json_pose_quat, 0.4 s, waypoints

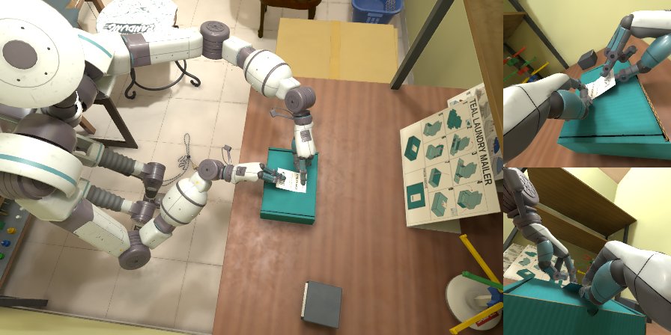R 763 -20 873, 89 1 -46, 45 -26 86, 1, tips 23 39 154, 25 66 155, 9 55 81. L 842 64 836, 5 -18 -98, -35 92 -19, 0, tips 44 -96 117, 40 -138 149, 8 -50 80. Base. Camera 750 -447 1881, -8 41 -91, 99 12 -3
{"right": {"position": [0.763, -0.020, 0.873], "rotation": [0.312, 0.676, 0.523, 0.415], "gripper": 0.001, "thumb": [0.023, 0.039, 0.154], "index": [0.025, 0.066, 0.155], "middle": [0.009, 0.055, 0.081]}, "left": {"position": [0.842, 0.064, 0.836], "rotation": [0.011, -0.182, 0.979, -0.094], "gripper": 0.000, "thumb": [0.044, -0.096, 0.117], "index": [0.040, -0.138, 0.149], "middle": [0.008, -0.050, 0.080]}, "base": [0.000, 0.000, 0.000]}

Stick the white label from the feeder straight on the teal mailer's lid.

{"right": {"position": [0.757, -0.021, 0.876], "rotation": [0.311, 0.677, 0.523, 0.414], "gripper": 0.022, "thumb": [0.021, 0.025, 0.152], "index": [0.023, 0.079, 0.155], "middle": [0.009, 0.054, 0.090]}, "left": {"position": [0.841, 0.063, 0.825], "rotation": [0.009, -0.181, 0.981, -0.071], "index": [0.039, -0.131, 0.152]}}
